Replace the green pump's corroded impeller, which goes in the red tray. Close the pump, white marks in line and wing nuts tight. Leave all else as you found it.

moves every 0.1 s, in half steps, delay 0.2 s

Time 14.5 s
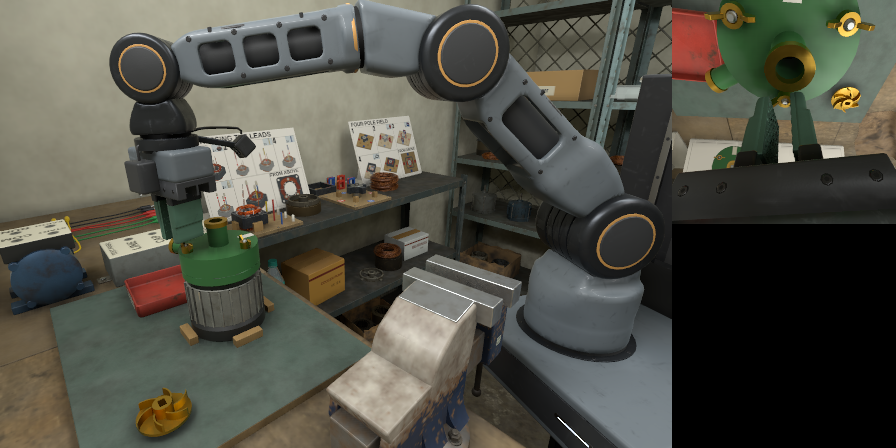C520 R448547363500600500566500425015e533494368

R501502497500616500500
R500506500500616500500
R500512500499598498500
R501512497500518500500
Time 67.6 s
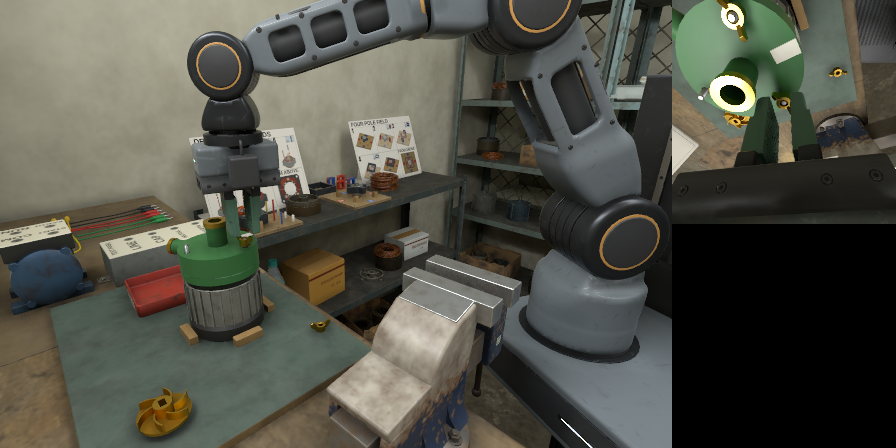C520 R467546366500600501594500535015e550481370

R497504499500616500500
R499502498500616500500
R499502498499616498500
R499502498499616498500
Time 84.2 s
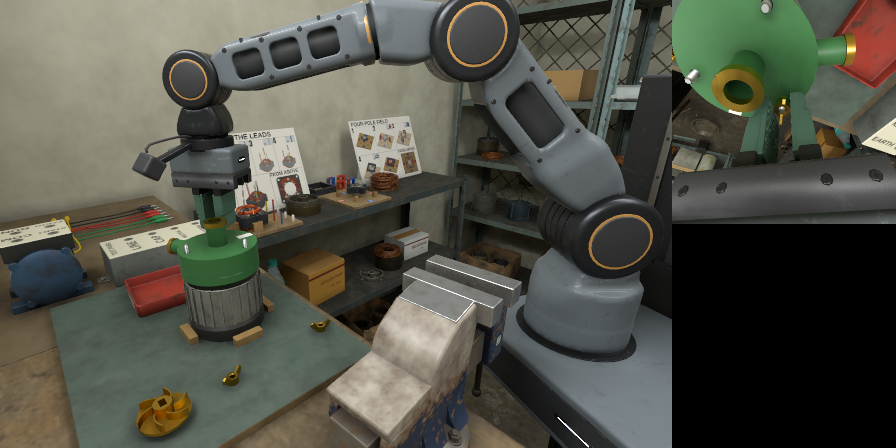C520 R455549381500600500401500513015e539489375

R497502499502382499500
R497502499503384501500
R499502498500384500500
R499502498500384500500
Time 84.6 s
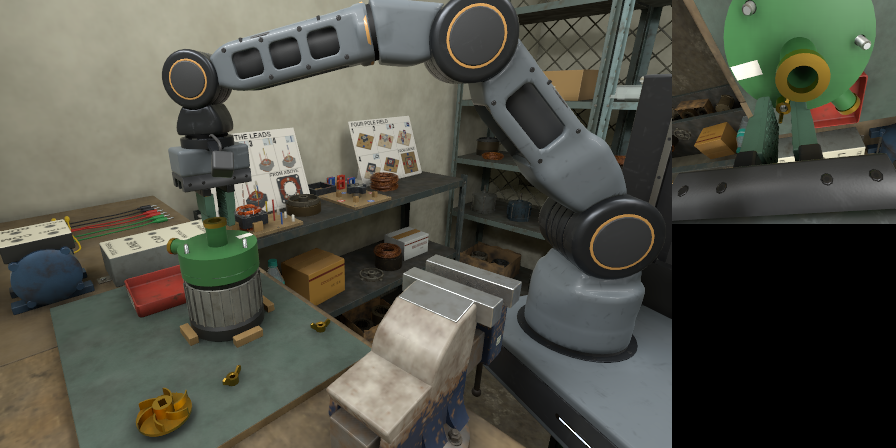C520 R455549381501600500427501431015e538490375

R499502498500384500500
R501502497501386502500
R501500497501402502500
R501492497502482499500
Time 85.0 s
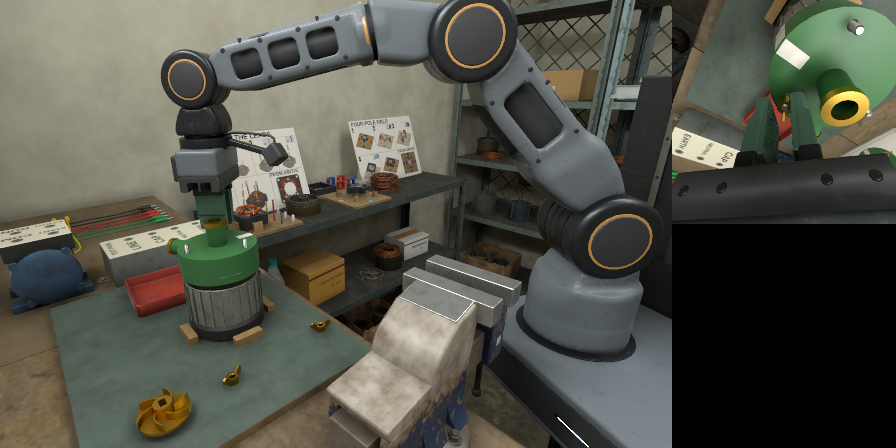C520 R454549381501600500508500400015e539489375

R501486497502570499500
R501490497500608500500
R501496497500616500500
R501500497500616500500
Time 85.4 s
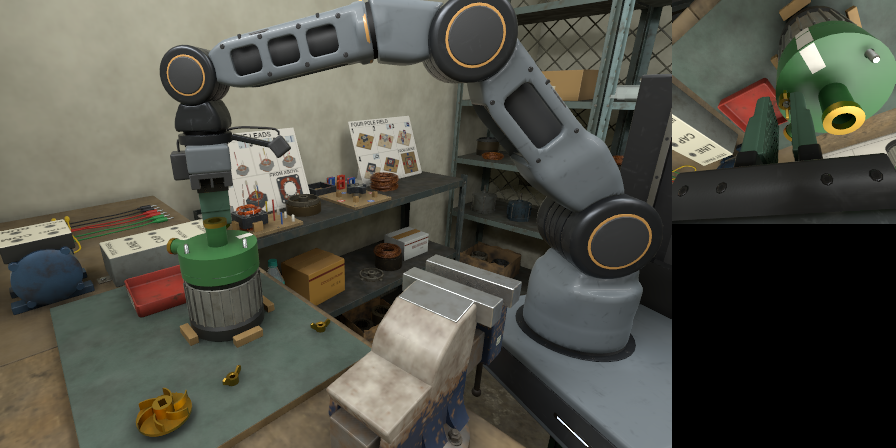C520 R454547381500600501511501401015e539489375

R501502497500616500500
R501502497500616500500
R501502497500616500500
R499502498500616500500
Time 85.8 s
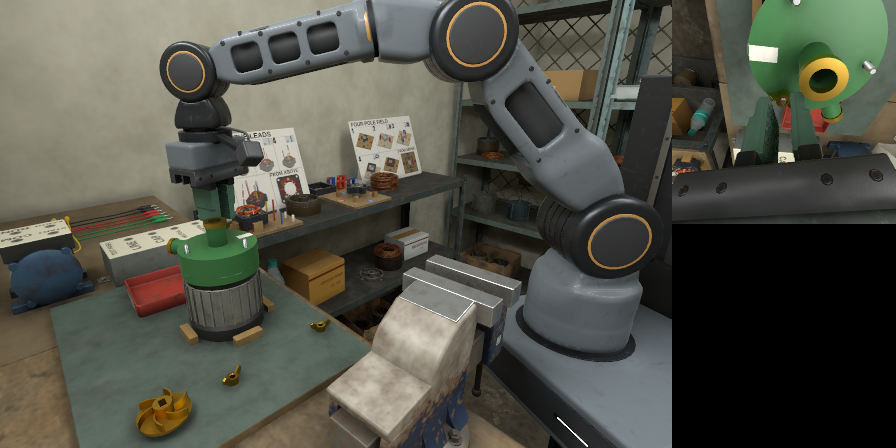C520 R454547381500600501439501421015e539489375

R501500497500616500500
R501500497500616500500
R501502497500614500500
R501502497500616500500
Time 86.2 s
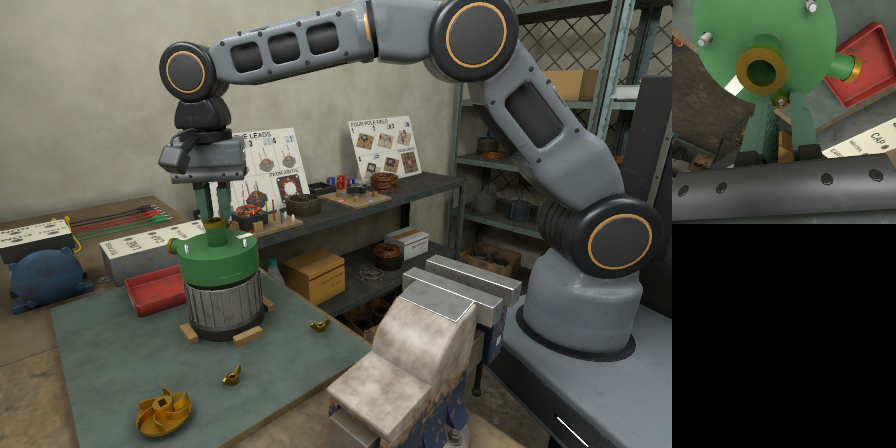C520 R454547381501600501400501498015e539489375

R499502498500616500500
R499506498500616500500
R501512497500608500500
R501510497500566500500
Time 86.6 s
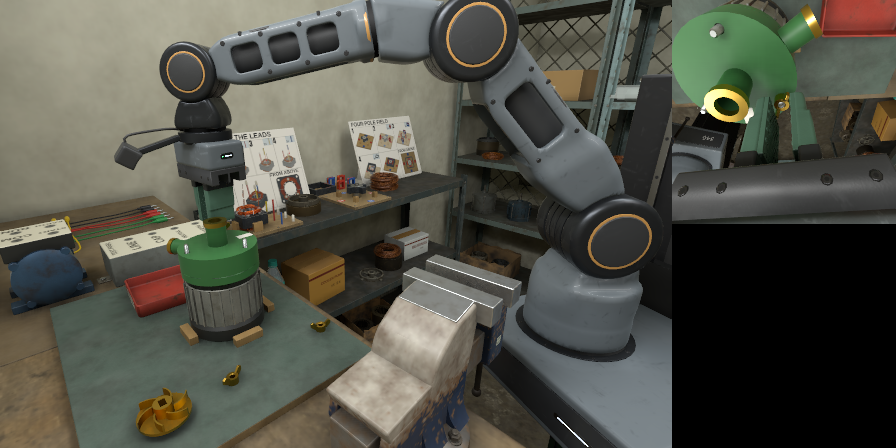C520 R454547381501600500435500576015e539489375

R501502497500522500500
hold
hold
hold
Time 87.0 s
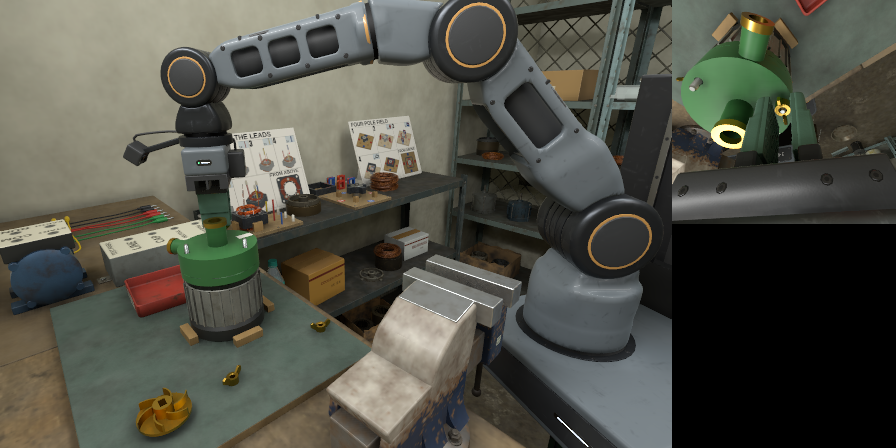C520 R454549381501600500481500598015e539489375

hold
hold
R505500497
R507498496
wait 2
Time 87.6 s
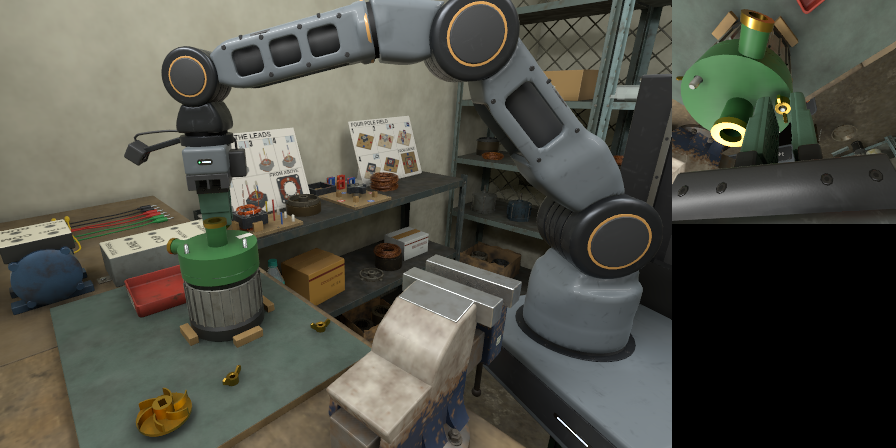C520 R455548381500600500481500598015e540489375

hold
R499506498500452500500
R499508498501402502500
R501506497501384502500
R501502497500384500500
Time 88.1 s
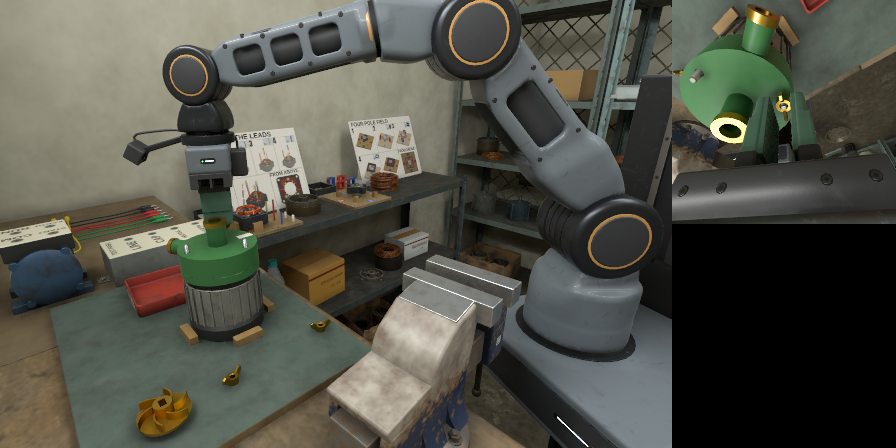C520 R455548381501600500467500594015e539489375

R502500499500384500500
R501500497500384500500
R501500497500384500500
R501502497500384500500
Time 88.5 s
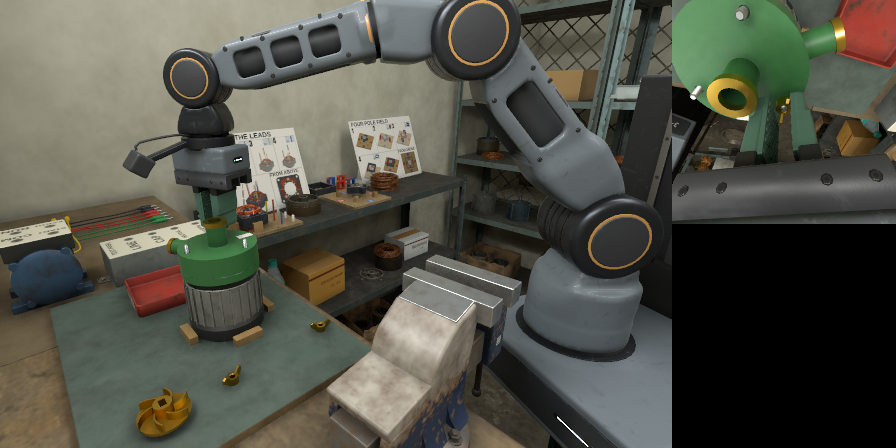C520 R455549381500600500406500535015e540489375

R502502499500384500500
R502502499503384501500
R502500499503384501500
R501500497500384500500
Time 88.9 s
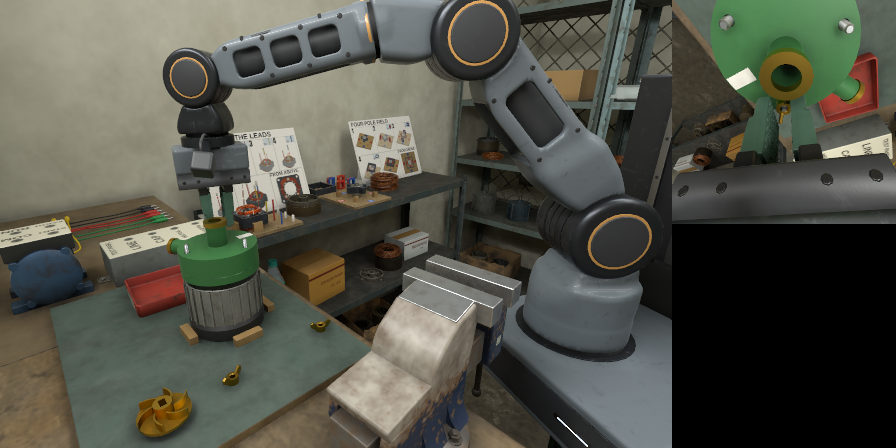C520 R455549381500600500420500440015e539489375

R502500499500384500500
R502502499500384500500
R502502499502384499500
R499500498502400499500
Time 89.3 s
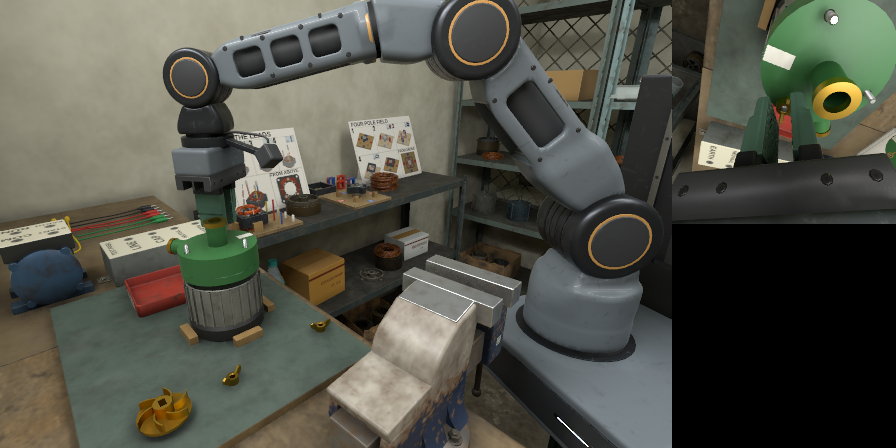C520 R455549381500600500485500401015e540489375

R499492498500484500500
R499486498501570502500
R501488497501608502500
R499496496500616500500
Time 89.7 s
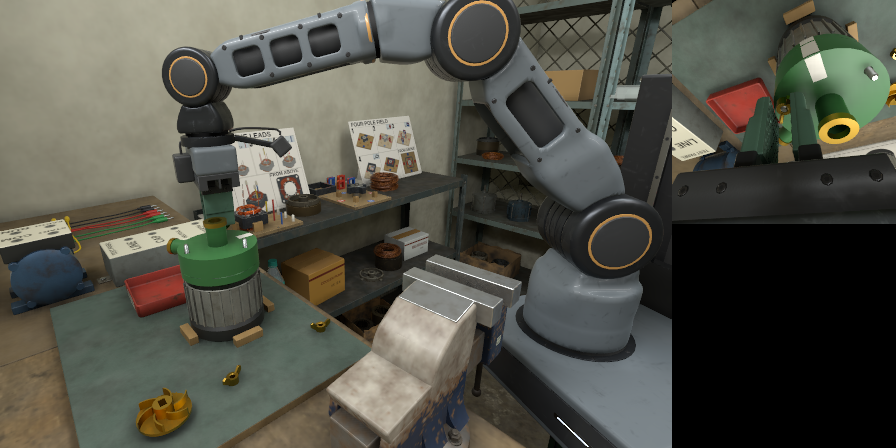C520 R455548381501600500532500405015e540488375

R501502497499616498500
R501504497499616498500
R501502497500616500500
R501500497500616500500
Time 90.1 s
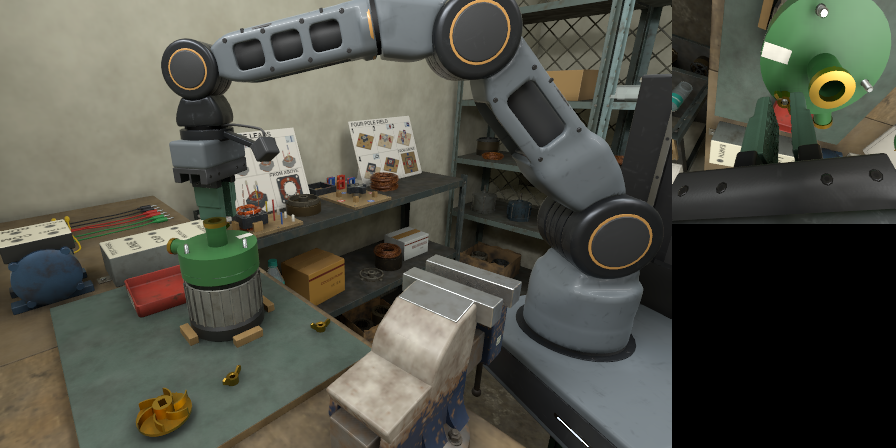C520 R455546381501600501457501409015e540489375

R501500497500616500500
R499502498500616500500
R499502498500616500500
R501502497500616500500
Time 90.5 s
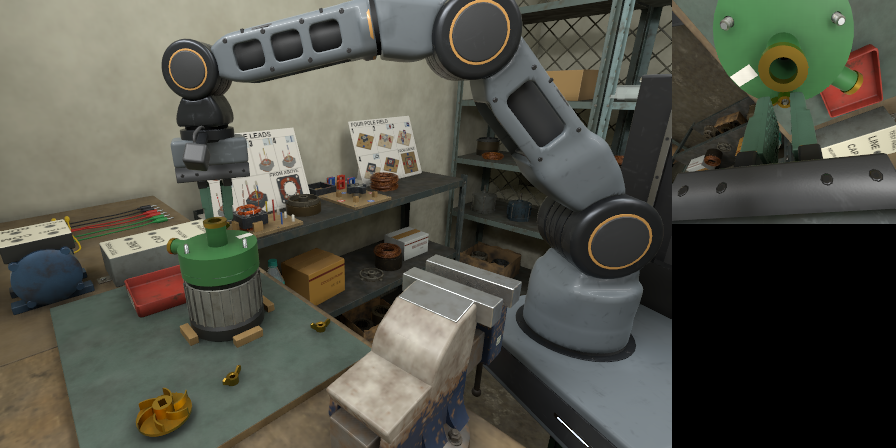C520 R455547381501600500403501476015e540488375

R501500497500614500500
R501502497500616500500
R501506497500616500500
R501512497500600500500
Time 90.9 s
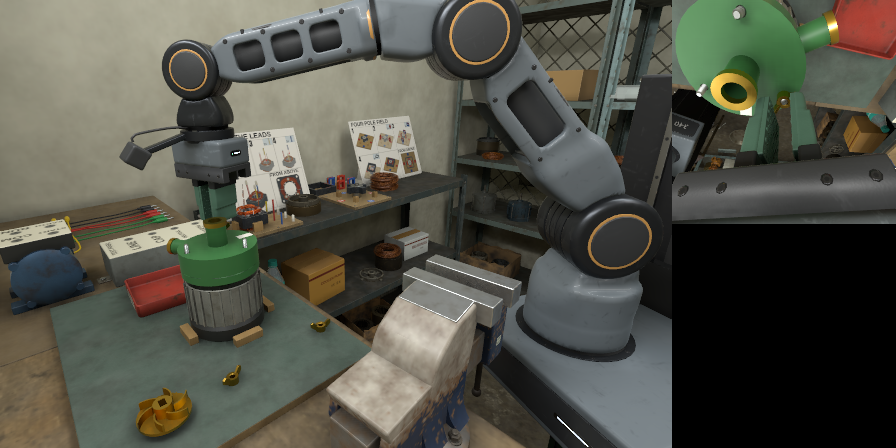C520 R455547381500600500420500560015e540488375

R499512498500518500500
R499508498500430500500
R501504497500392500500
R501504497501384502500
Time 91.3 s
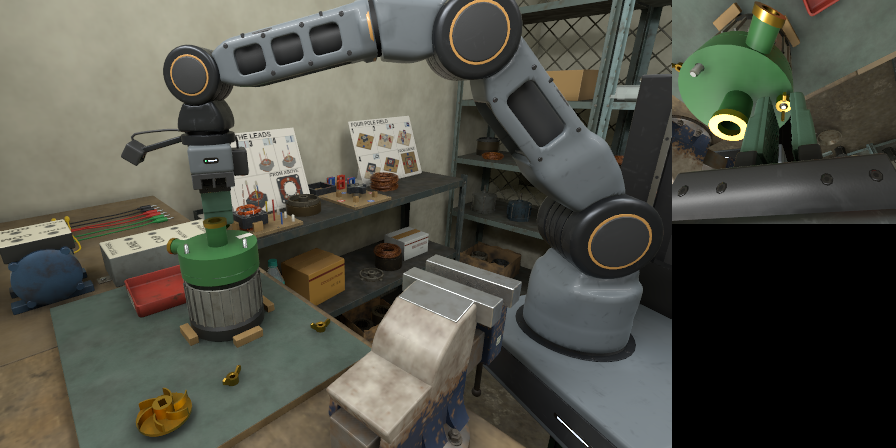C520 R455548381500600500464500593015e540489375

R501504497501382502500
R501504497502382499500
R501504497502384499500
R501504497500384500500
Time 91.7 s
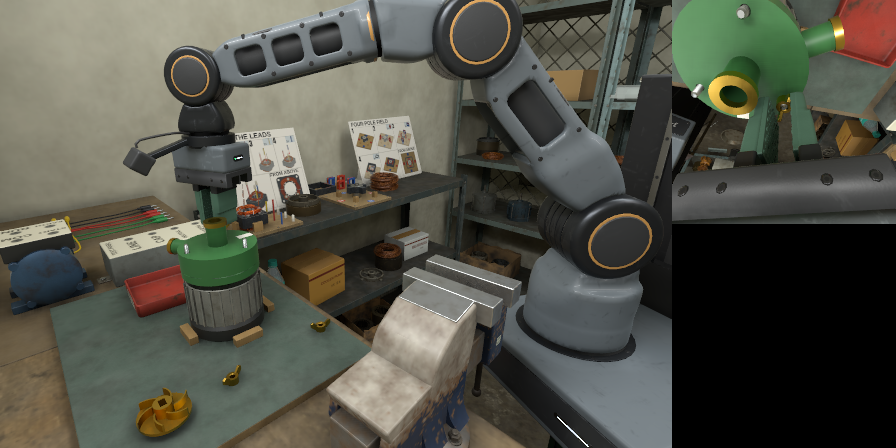C520 R455548381500600500406500535015e540488375

R501504497500384500500
R501504497502384499500
R501504497502384499500
R503504498502384499500
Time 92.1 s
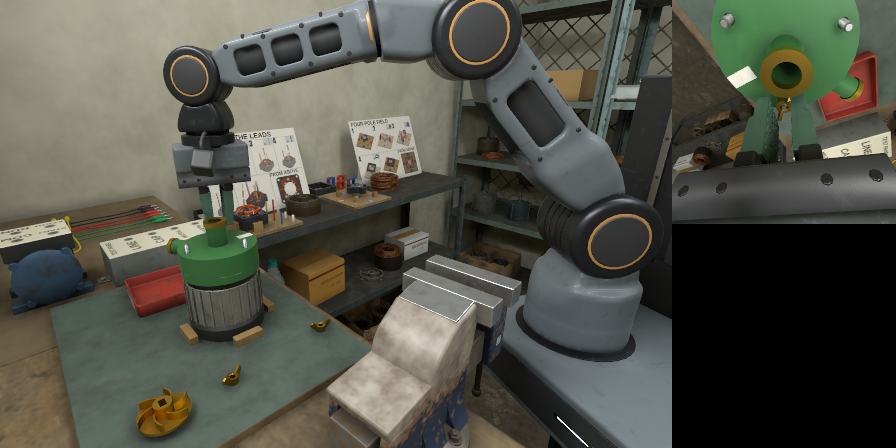C520 R455548381500600500414500449015e540488375

R503504498502384499500
R502504499502382499500
R500504500500382500500
R499504498500392500500
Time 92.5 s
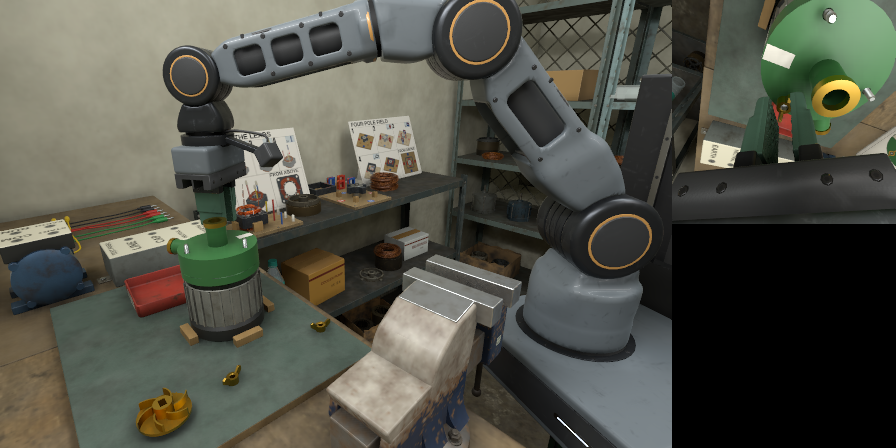C520 R455548381500600501495501400015e540489374

R501504497502432499500
hold
hold
hold
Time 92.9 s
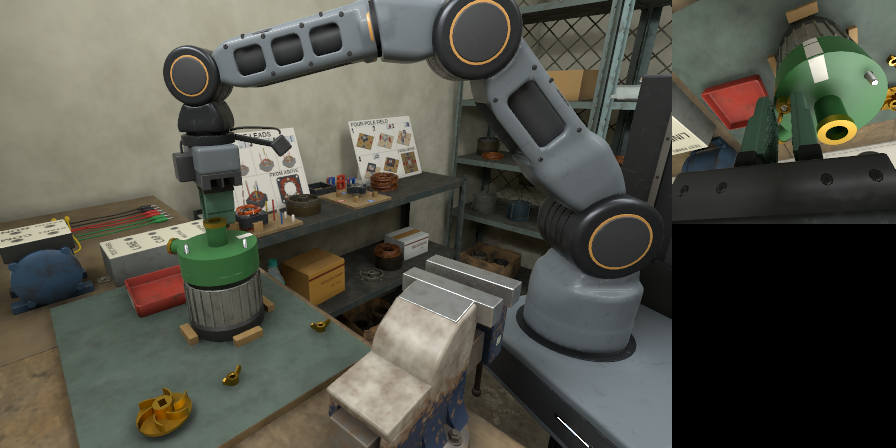C520 R455548381500600501555500416015e540489374

R499496498500550500500
R499490498500598500500
R501490497500616500500
R501496497500618500500
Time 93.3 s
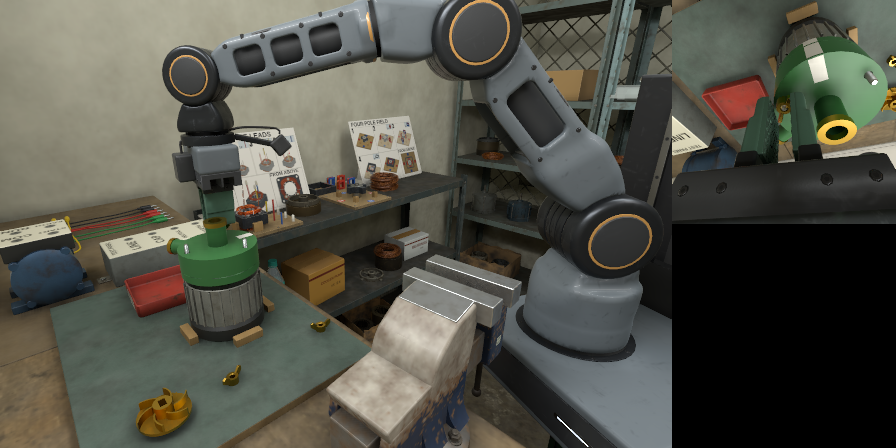C520 R455548381500600501543501410015e540489374

R501500497500616500500
R502502499500614500500
R502502499500616500500
R501502497500616500500
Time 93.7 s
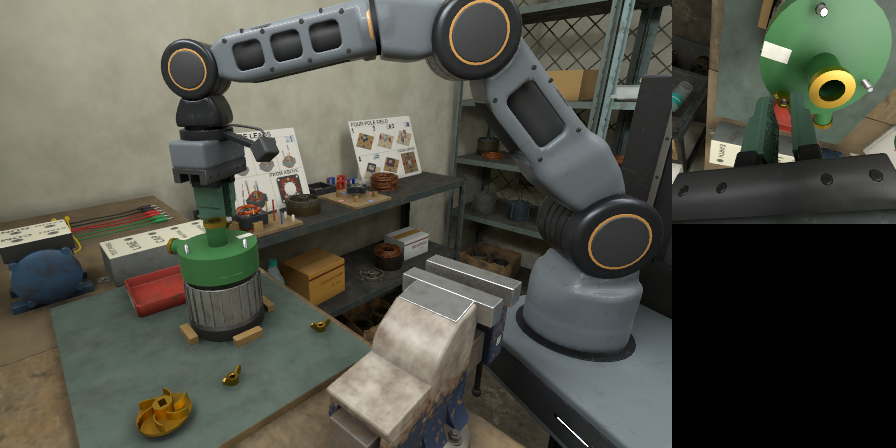C520 R455547381500600501458501409015e540489374

R499502498498616501500
R499500498498616501500
R501500497500614500500
R499502496499616498500
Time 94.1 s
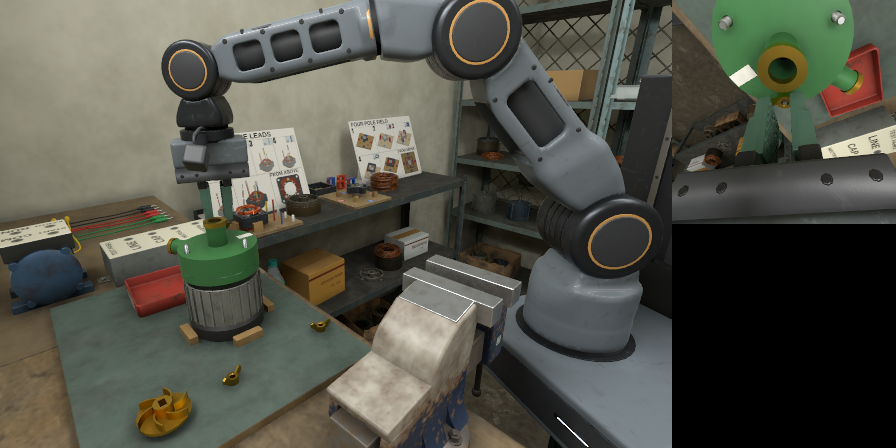C520 R455547381500600500403500476015e540488375

R501502497499618498500
R502502499500616500500
R501506497500616500500
R499512496500598500500
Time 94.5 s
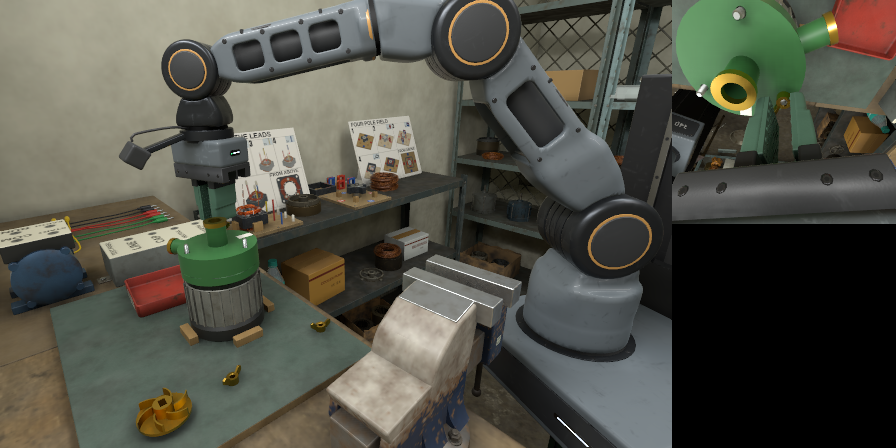C520 R455547381501600500427500569015e540488375

R499512498500516500500
R499508498501430502500
R501504497501392502500
R501502497502384499500
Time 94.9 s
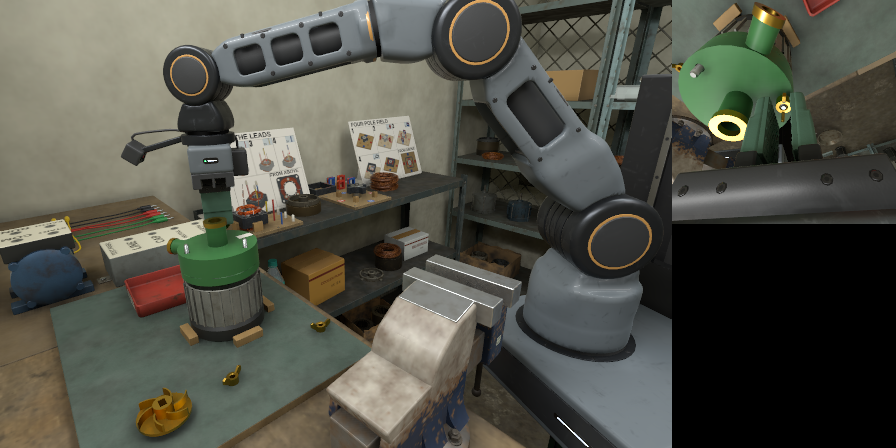C520 R455548381500600500464500593015e540489375

R501502497502382499500
R501502497500382500500
R501500497500386500500
R501500497500386500500
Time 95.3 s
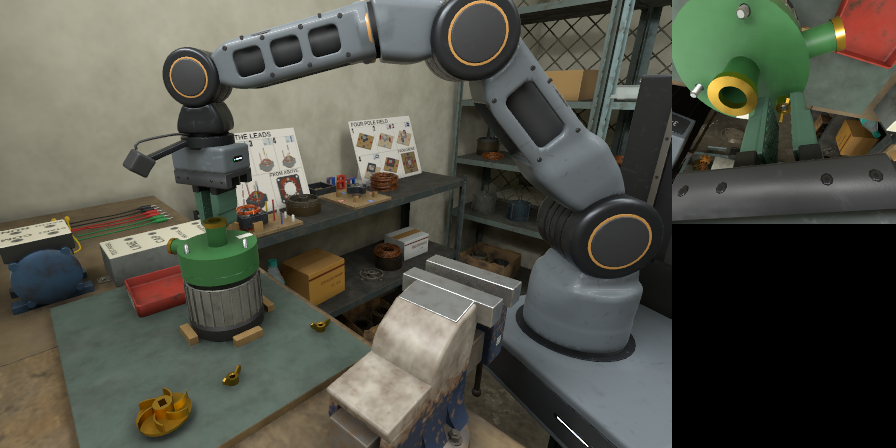C520 R455549381501600500406500534015e539489375

R501502497500384500500
R502502499500384500500
R502502499501382502500
R502500499501382502500
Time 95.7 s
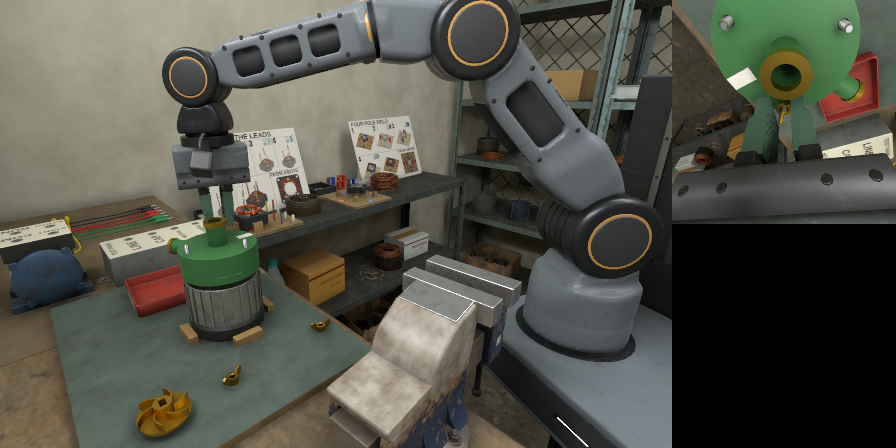C520 R455549381501600500414501450015e539489375

R502500499502384499500
R500500500502384499500
R500502500500384500500
R499500498500402500500
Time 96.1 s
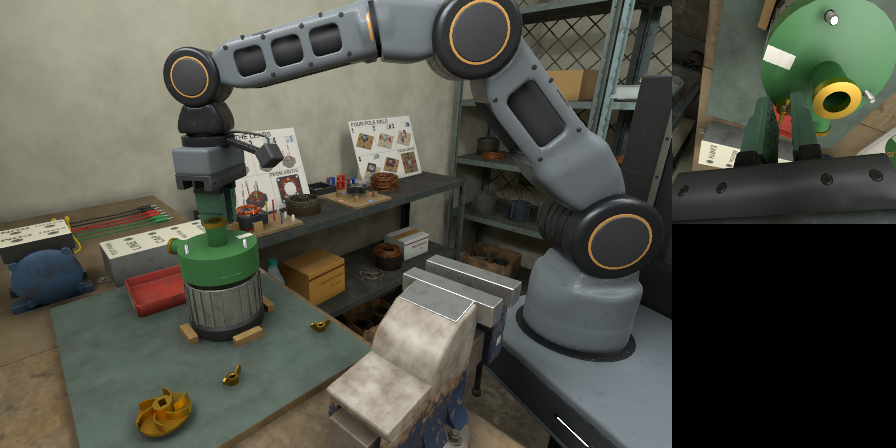C520 R455549381500600501485501401015e540489374

R499492498500482500500
R499486498500568500500
R501490497500608500500
R502498496502618499500
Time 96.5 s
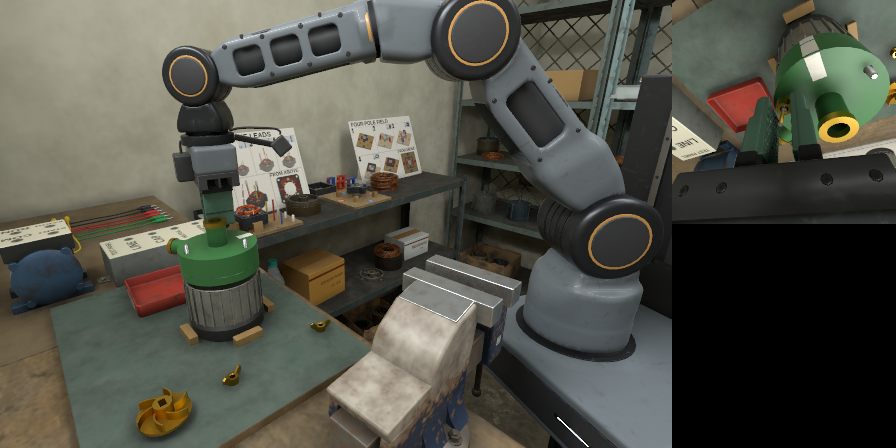C520 R455548381501600500540500409015e539489375

R501502497502618499500
R499502498500616500500
R501500497500616500500
R501500497500616500500
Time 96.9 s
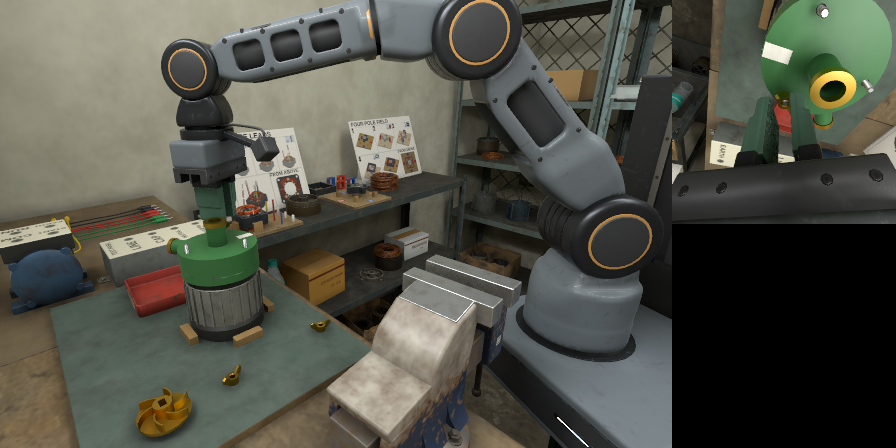C520 R455546381501600501457501410015e540489374

R501502497500614500500
R501502497500616500500
R501502497500616500500
R501500497500616500500
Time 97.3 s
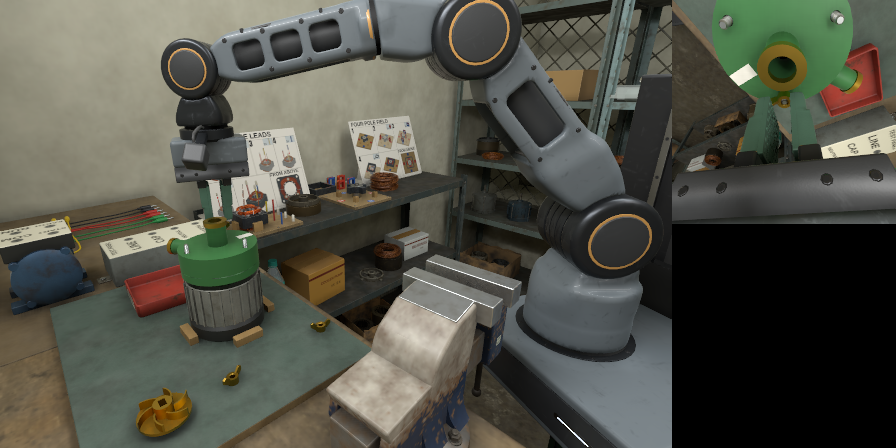C520 R455546381501600501403501476015e540489375

R499500498500616500500
R499502498500616500500
R501508497500616500500
R501512497500608500500
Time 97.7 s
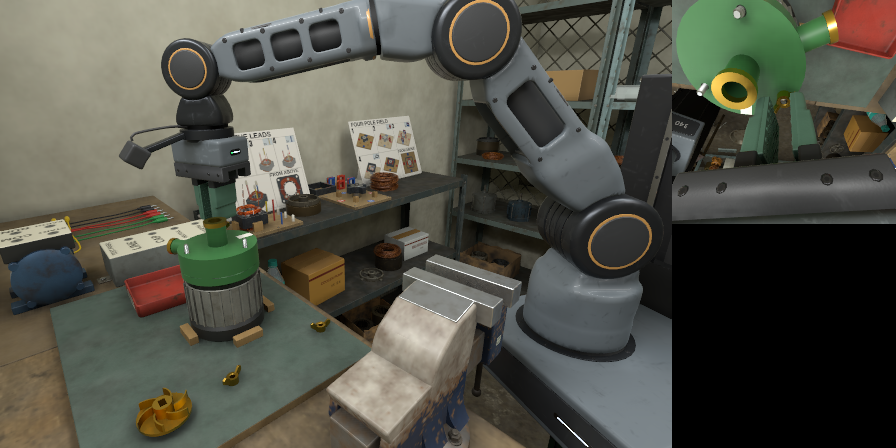C520 R455546381501600500427500568015e540489375

R501508497500566500500
R501504497500522500500
hold
hold
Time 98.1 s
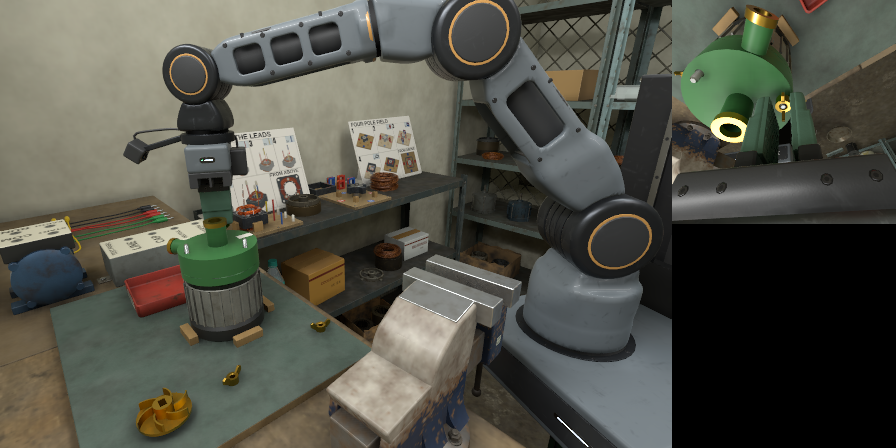C520 R455548381500600500480500598015e540489375

R499504498501450502500
R499506498501402502500
R501504497500386500500
R499502498500384500500
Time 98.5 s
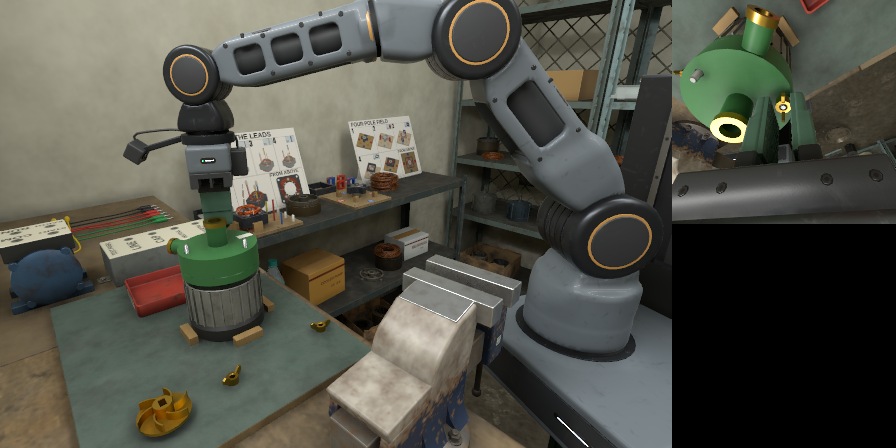C520 R455548381500600500456500590015e540488375

R499502498500384500500
R499502498501384502500
R501502497501386502500
R501500497502384499500
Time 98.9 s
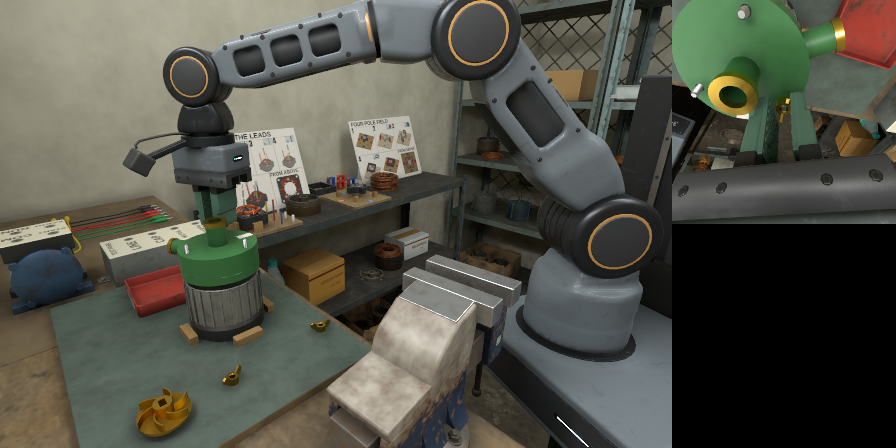C520 R455549381500600500403500524015e539489375

R501500497502382499500
R502502499500384500500
R502500499500384500500
R502500499500384500500
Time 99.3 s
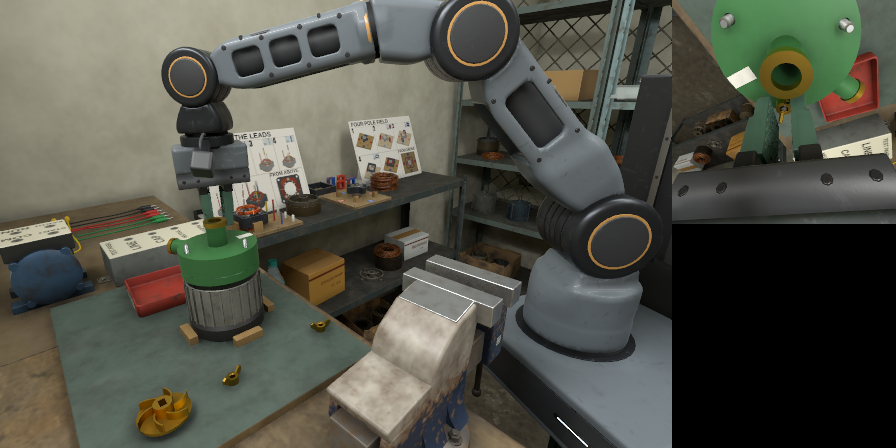C520 R455549381501600501414501449015e539489375

R501502497500384500500
R500502500501386502500
R500500500501386502500
R500498500500400500500
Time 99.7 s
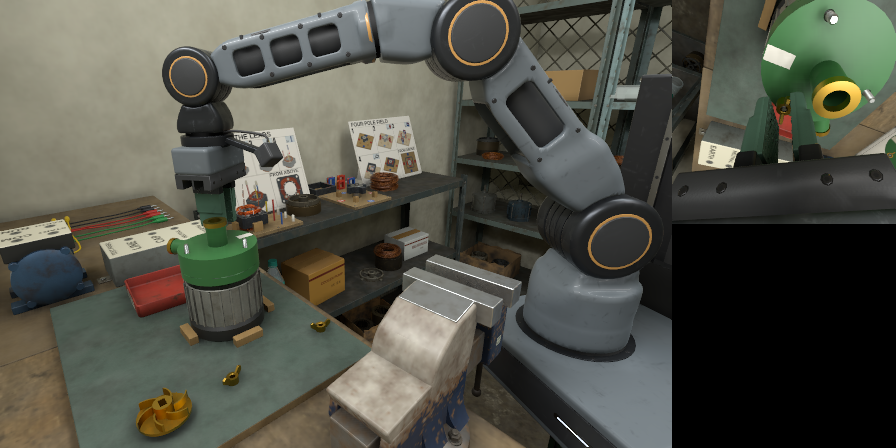C520 R455549381501600500485500401015e539489375

R500492500502482499500
R499488498502570499500
R499490496500608500500
R499498496500616500500
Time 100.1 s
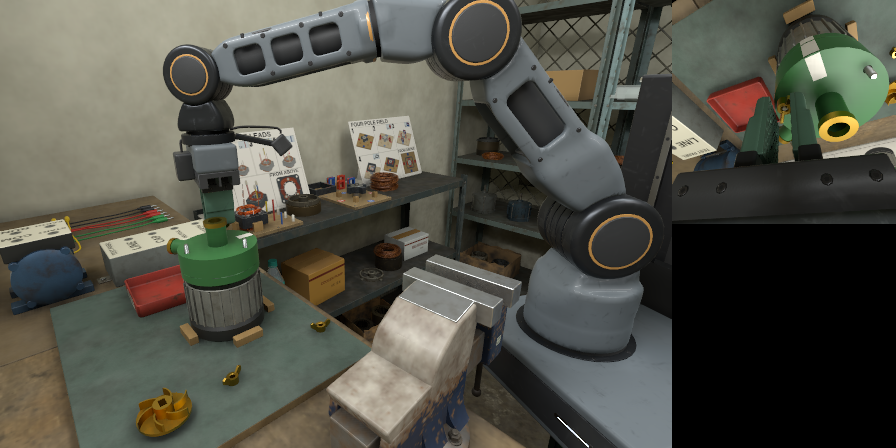C520 R455548381501600501540500408015e539489375

R501502497500616500500
R501502497500616500500
R501502497500616500500
R501502497500614500500
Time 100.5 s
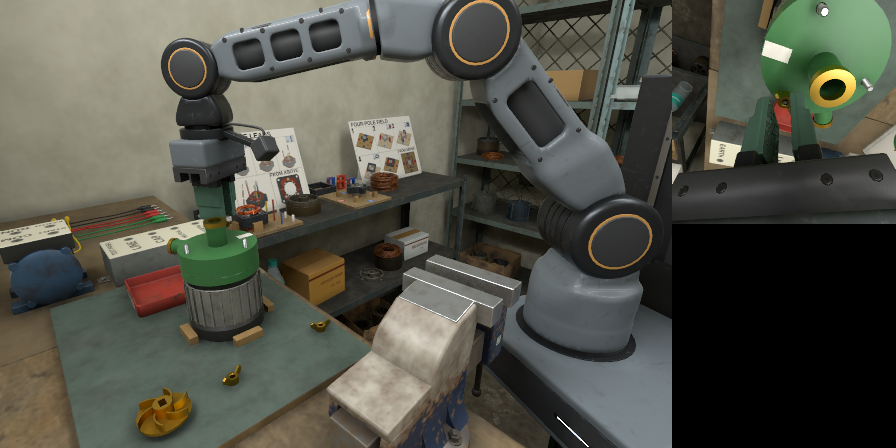C520 R455546381500600501458501409015e540489375

R501502497500616500500
R501500497500616500500
R501500497500616500500
R501500497500616500500
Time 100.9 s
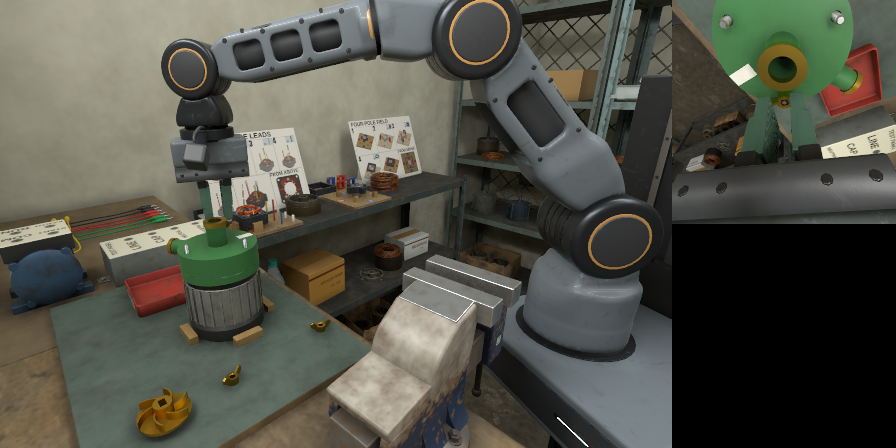C520 R455546381500600501401500487015e540488375

R499502498500616500500
R499502498500614500500
R501508497500614500500
R501512497500600500500
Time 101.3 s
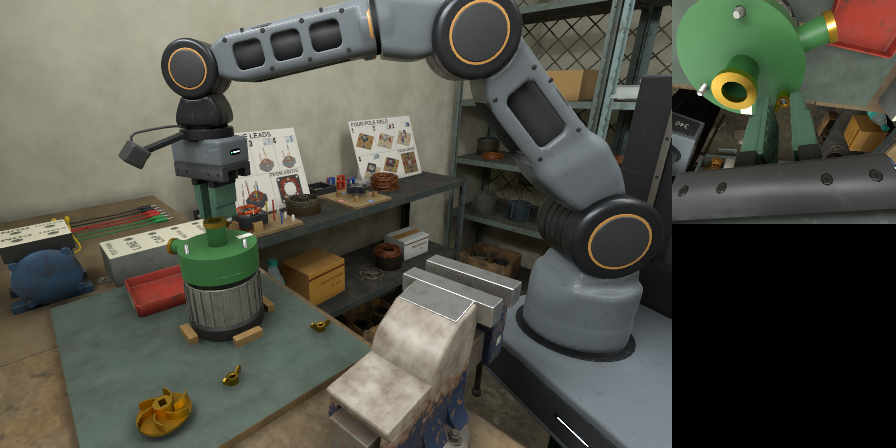C520 R455546381500600501420500560015e540489375

R501510497500518500500
R499508498500430500500
R501504497501390502500
R499504498501384502500
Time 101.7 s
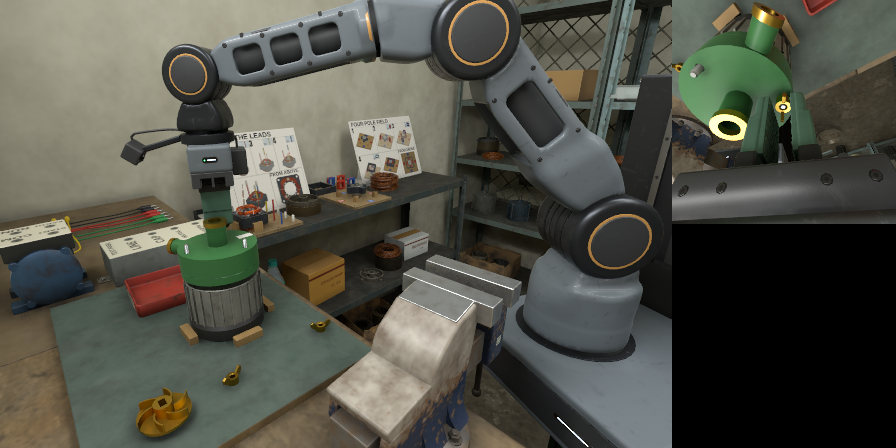C520 R455548381501600500465500594015e539489375

R499502498500384500500
R501502497500384500500
R501500497500384500500
R501500497500384500500
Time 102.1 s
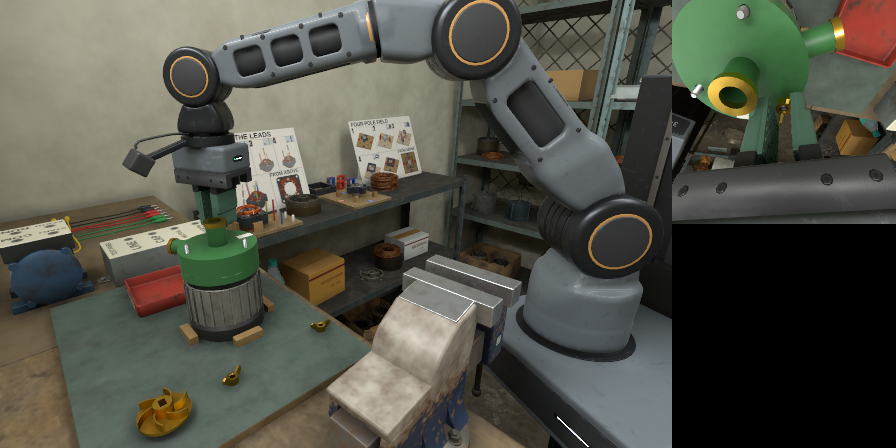C520 R455549381500600500403500524015e540489375

R501502497500384500500
R502502499500384500500
R502500499500382500500
R502500499503384501500
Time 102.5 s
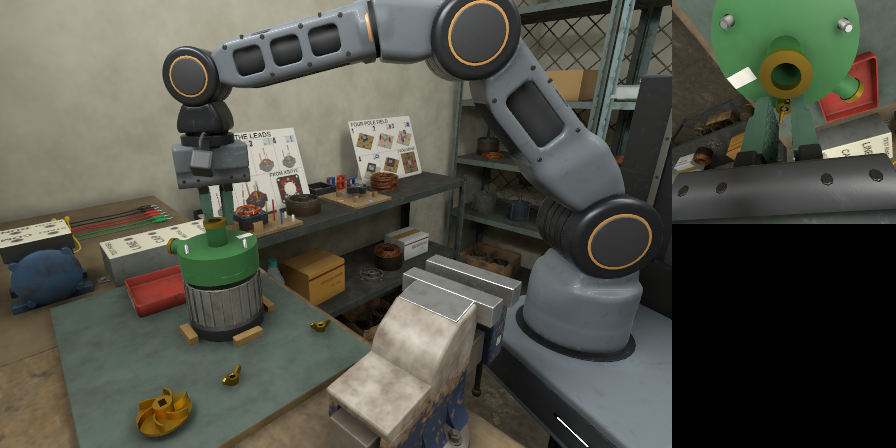C520 R455549381500600500420500440015e539489375

R500500500501384502500
R500502500500384500500
R500502500502384499500
R499502498503392501500
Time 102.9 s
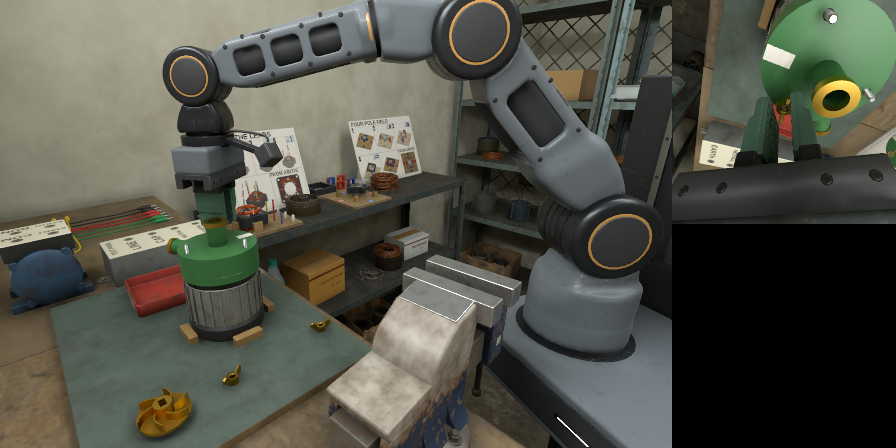C520 R455548381500600500496500400015e539489375

R499502498500432500500
R499502498500476500500
hold
hold
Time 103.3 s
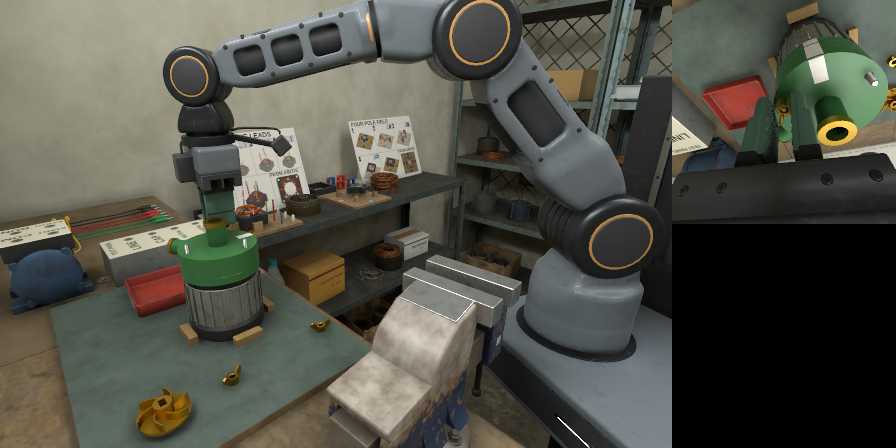C520 R455548381501600500556500417015e539489375

R499492498500550500500
R499484498500600500500
R498490497500616500500
R499498496500614500500
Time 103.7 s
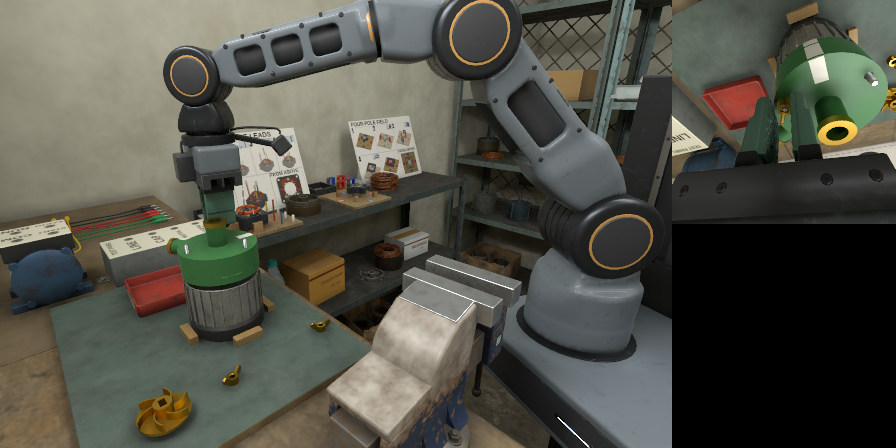C520 R455548381500600501543500410015e540489375

R502502496499616498500
R501502497499616498500
R499502498500616500500
R501500497500614500500
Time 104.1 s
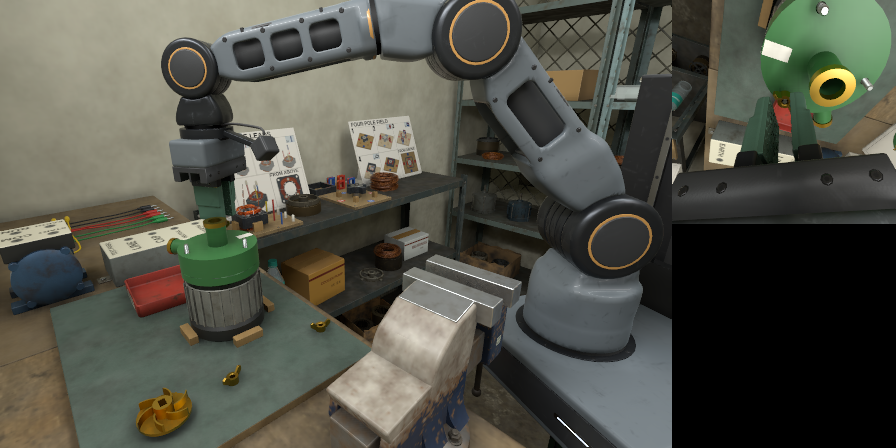C520 R455546381500600500458500409015e540489375

R501500497500616500500
R501502497500618500500
R501502497500616500500
R501500497500616500500
